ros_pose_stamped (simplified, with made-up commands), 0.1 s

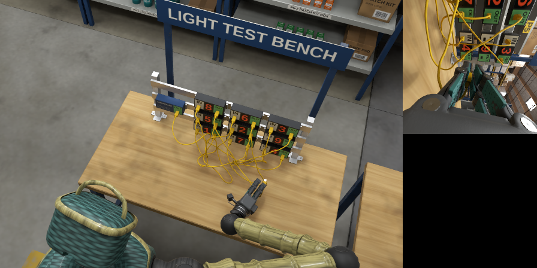R 613 -478 968, 87 -48 -10, -2 -24 97, 12. Base. Camera -191 -264 2591, 54 4 -84, 11 -99 3
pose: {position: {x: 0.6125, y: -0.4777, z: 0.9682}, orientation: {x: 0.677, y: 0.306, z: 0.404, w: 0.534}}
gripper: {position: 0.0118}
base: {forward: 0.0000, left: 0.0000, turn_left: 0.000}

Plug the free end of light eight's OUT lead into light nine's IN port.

pose: {position: {x: 0.6425, y: -0.5116, z: 0.9712}, orientation: {x: 0.627, y: 0.331, z: 0.355, w: 0.609}}
gripper: {position: 0.0069}
base: {forward: 0.0001, left: 0.0000, turn_left: 0.000}
